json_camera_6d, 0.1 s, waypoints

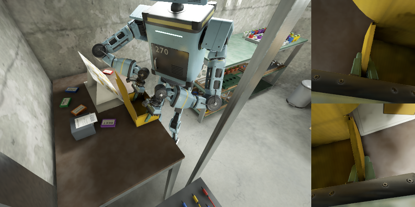R -163 -36 1039, -40 79 47, -47 -61 63, 9. L -61 98 882, -42 79 45, -47 -61 63, 9. Base. Camera 719, 2 -72 -69
{"right": {"position": [-0.163, -0.036, 1.039], "rotation": [-0.785, -0.033, -0.618, -0.472, -0.615, 0.632], "gripper": 0.009}, "left": {"position": [-0.061, 0.098, 0.882], "rotation": [-0.771, -0.056, -0.634, -0.474, -0.614, 0.631], "gripper": 0.009}, "base": [0.000, 0.000, 0.000]}

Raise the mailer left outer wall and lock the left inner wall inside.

{"right": {"position": [-0.163, -0.033, 1.043], "rotation": [-0.765, -0.044, -0.643, -0.486, -0.615, 0.620], "gripper": 0.000}, "left": {"position": [-0.063, 0.117, 0.897], "rotation": [-0.768, -0.058, -0.638, -0.480, -0.607, 0.633], "gripper": 0.008}, "base": [0.000, 0.000, -0.001]}
